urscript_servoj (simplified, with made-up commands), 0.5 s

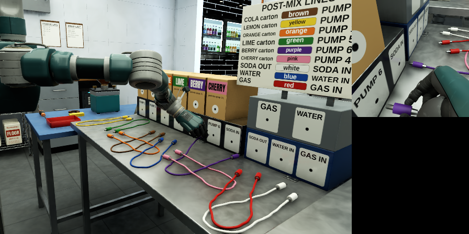R joints 92 28 -116 83 -135 81 -15, 701 -180 879, 59 6 -80, 11 -99 0, 5, tips 14 32 124, 16 59 126, 7 45 63, -10 43 56, -22 42 51. Torso joints 658. Base. Camera 56 -993 1195, 52 83 -23, 85 -52 3
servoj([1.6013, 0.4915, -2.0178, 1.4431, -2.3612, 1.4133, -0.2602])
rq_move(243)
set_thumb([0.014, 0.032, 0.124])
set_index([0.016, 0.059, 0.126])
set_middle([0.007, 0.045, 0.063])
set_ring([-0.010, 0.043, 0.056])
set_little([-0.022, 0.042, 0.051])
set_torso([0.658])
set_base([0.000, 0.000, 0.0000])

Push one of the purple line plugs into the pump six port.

servoj([1.5881, 0.4640, -2.0111, 1.3908, -2.3478, 1.4159, -0.2617])
rq_move(255)
set_thumb([0.017, 0.044, 0.120])
set_index([0.018, 0.046, 0.122])
set_ring([-0.011, 0.042, 0.056])
set_little([-0.021, 0.041, 0.051])
set_base([0.000, 0.000, 0.0001])
